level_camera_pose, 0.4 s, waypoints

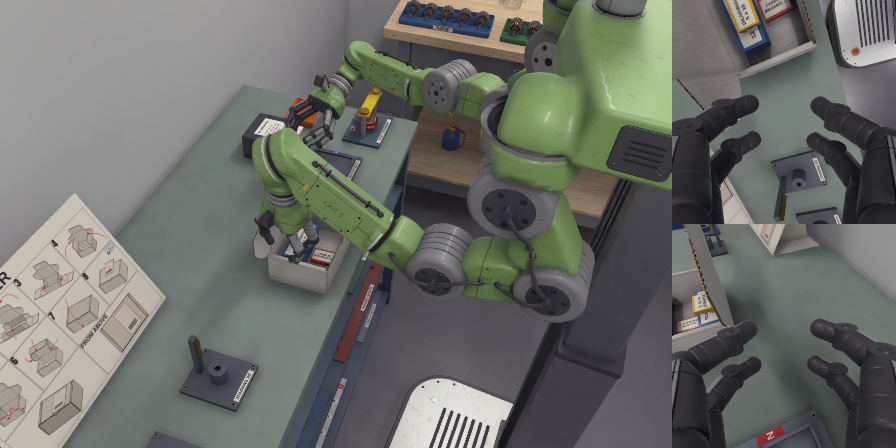R -68 914 1226, -57 47 -67, -76 0 65, 44, tips 19 -30 146, 18 30 146, -18 29 146, -18 -30 147. L -75 861 817, 0 98 18, 74 12 -66, 43, tips 18 30 147, 18 -29 147, -18 -29 147, -18 30 147. Base. Camera 1921, 2 70 71, 100 -2 0
R483729556443547433424500565044t500500500i500500500m500500500r500500500 L481715454500598518574512434043t500500500i500500500m500500500r500500500 B500500500

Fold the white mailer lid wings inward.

Rt500500499 L463712463510595529595500467044
